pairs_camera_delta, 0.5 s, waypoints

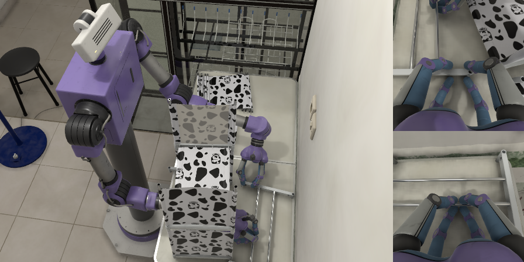R 246 454 1777, 68 52 52, -63 77 6, 14, tips 0 -16 178, 16 0 178, -1 17 178, -17 2 178. L 249 242 1937, -18 97 17, -84 -6 -54, 44, tips 0 32 178, 32 0 179, 0 -32 178, -32 0 178. Camera 1743, -4 -60 -80

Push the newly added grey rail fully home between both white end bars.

R: position x=+0 y=+0 z=+2 rotation rx=-0.5 ry=-0.1 rz=+0.1 grip=-14 thumb thumb_x=-1 thumb_y=+7 thumb_z=-4 index index_x=-6 index_y=+6 index_z=-3 middle middle_x=+6 middle_y=-6 middle_z=-3 ring ring_x=+7 ring_y=-7 ring_z=-4 | L: position x=+0 y=+0 z=+0 grip=+1 thumb thumb_x=+0 thumb_y=+0 thumb_z=+0 index index_x=+0 index_y=+0 index_z=+0 middle middle_x=+0 middle_y=+0 middle_z=+0 ring ring_x=+0 ring_y=+0 ring_z=+0
